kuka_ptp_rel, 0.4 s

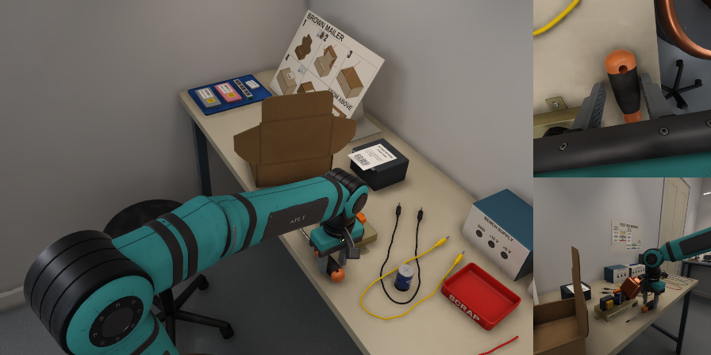R joints -41 -15 129 0 66 -72, 371 268 822, 0 0 -100, -92 -39 0, 45. Base. Camera 160 -434 1703, 6 76 -65, 100 -8 0

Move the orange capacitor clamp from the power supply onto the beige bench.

PTP_REL {A1 -0.89, A2 0.20, A3 -8.84, A4 0.75, A5 8.70, A6 1.18}
